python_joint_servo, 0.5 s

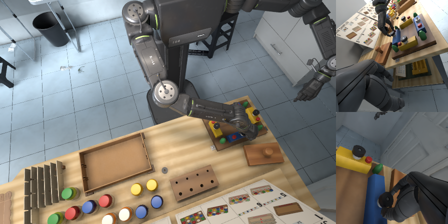R joints 68 2 -91 64 65 -43 8, 549 142 39, 0 0 -100, 53 85 0, 17, tips 13 18 104, 13 59 105, 6 37 62, -8 34 56, -18 33 50. L joints 79 76 -104 72 136 -56 -85, 473 467 74, 0 0 -100, -51 86 0, 26, tips 13 -12 105, 13 -65 105, 5 -37 62, -8 -33 55, -18 -33 50. Torso joints 676. Base. Camera 695 -289 845, -42 14 -90, 33 94 -1
right.servo_j([1.188, 0.038, -1.580, 1.120, 1.140, -0.745, 0.148])
right.gripper.move(0.017)
right.move_thumb(0.013, 0.018, 0.104)
right.move_index(0.013, 0.059, 0.105)
right.move_middle(0.006, 0.037, 0.062)
right.move_ring(-0.008, 0.034, 0.056)
right.move_little(-0.018, 0.033, 0.050)
left.servo_j([1.380, 1.326, -1.812, 1.249, 2.380, -0.975, -1.489])
left.gripper.move(0.026)
left.move_thumb(0.013, -0.012, 0.105)
left.move_index(0.013, -0.065, 0.105)
left.move_middle(0.005, -0.037, 0.062)
left.move_ring(-0.008, -0.033, 0.055)
left.move_little(-0.018, -0.033, 0.050)
torso.move(0.676)
base.move(0.000, 0.000, 0.000)

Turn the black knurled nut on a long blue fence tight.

right.servo_j([1.185, 0.038, -1.585, 1.137, 1.116, -0.747, 0.178])
right.gripper.move(0.018)
right.move_index(0.013, 0.061, 0.105)
right.move_little(-0.017, 0.033, 0.050)
left.servo_j([1.381, 1.326, -1.812, 1.252, 2.379, -0.974, -1.487])
left.move_ring(-0.008, -0.034, 0.056)
left.move_little(-0.018, -0.033, 0.049)
